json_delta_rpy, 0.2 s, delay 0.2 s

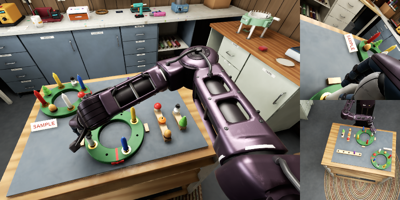R 429 93 975, 1 1 -100, 75 66 2, 11, tips 12 27 105, 20 49 105, 6 52 105, -9 36 47, -18 35 42. Base. Head -20 46. Camera 127 -28 1401, 65 -23 -72, -33 -94 0

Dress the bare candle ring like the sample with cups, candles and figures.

{"arm": {"position": {"x": 0.0, "y": -0.1, "z": -2.6}, "grip": 0.00}}
